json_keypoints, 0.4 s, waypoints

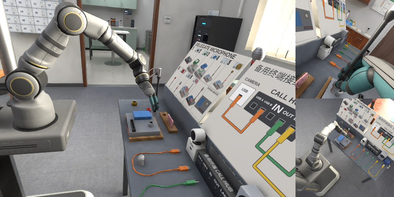R 524 -2 917, 31 -12 -94, -4 -99 11, 4, tips 13 33 104, 20 50 105, 5 49 105. Base. Camera 331 -649 1266, 22 88 -42, 98 -20 8
{"arm": {"points": [487.7, 12.6, 1030.3, 524.9, 10.3, 915.6, 524.0, -14.0, 918.4], "thumb": [13.3, 32.6, 104.1], "index": [20.4, 50.5, 105.4], "middle": [5.0, 48.9, 105.3]}, "base": [0.0, 0.0, 0.000]}

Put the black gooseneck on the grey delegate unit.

{"arm": {"points": [471.7, -11.9, 1027.5, 503.3, -16.3, 911.4, 502.1, -36.1, 913.5], "thumb": [13.9, 45.5, 99.1], "index": [19.0, 44.1, 103.4], "middle": [4.4, 42.2, 102.4]}}
